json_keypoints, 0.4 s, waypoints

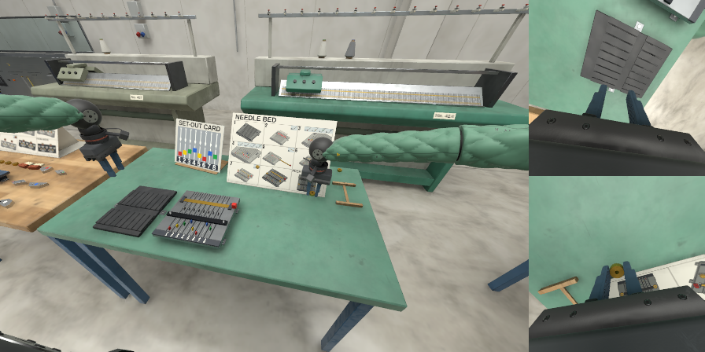R 756 -63 61, 0 0 -100, 12 99 0, 24. L 585 677 192, 0 0 -100, -99 -17 0, 36. Base. Head 12 37. Camera 147 22 589, 78 16 -60, 20 -98 0
{"right": {"points": [755.4, -62.8, 181.5, 753.0, -84.7, 61.5, 758.0, -41.2, 61.4]}, "left": {"points": [585.3, 677.5, 312.2, 557.6, 672.5, 192.2, 612.6, 681.8, 192.1]}, "base": [0.0, 0.0, 0.000], "head": [0.202, 0.639]}

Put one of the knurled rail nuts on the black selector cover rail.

{"right": {"points": [723.5, 17.3, 209.0, 722.2, 7.1, 89.0, 724.4, 26.9, 88.9]}, "left": {"points": [585.4, 678.4, 311.7, 557.6, 673.5, 191.7, 612.7, 682.9, 191.6]}}
